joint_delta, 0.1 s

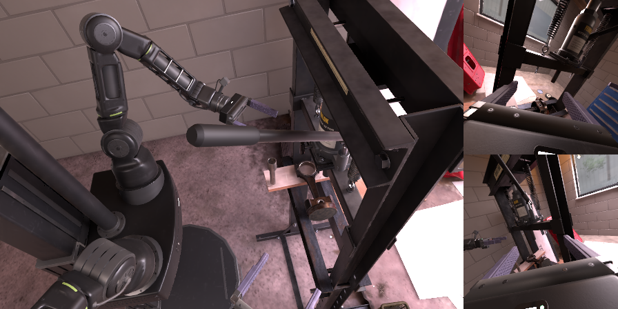R joints -55 -38 -90 127 46 48 57, 464 -286 1084, 70 71 -7, 71 -70 -7, 110. L joints 1 4 -28 141 102 56 31, 514 190 1042, 79 -58 -20, -56 -82 16, 110. Torso joints 543. Camera 418 -447 1726, -3 62 -78, 98 -13 -15

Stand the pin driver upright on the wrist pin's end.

R500500500500500500500500 L669534664475410473520500
